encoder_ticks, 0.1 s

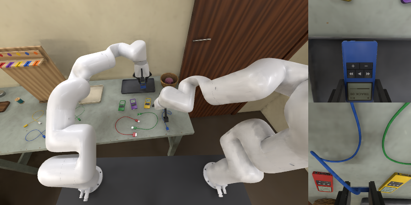R joints -87 5 124 144 -49 22 -109, 432 -59 69, 44 5 -90, -14 99 -1, 25. L joints -2 58 50 60 -39 80 -136, 673 66 71, -5 0 -100, -7 100 0, 39. Camera -27 -2 699, 61 -1 -79, -2 -100 0
1057,2102,3457,3691,1496,2296,810,25,2024,2708,2614,2725,1599,2960,498,39

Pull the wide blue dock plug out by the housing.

1056,1989,3435,3688,1608,2186,731,1,2025,2734,2597,2716,1576,2916,483,29
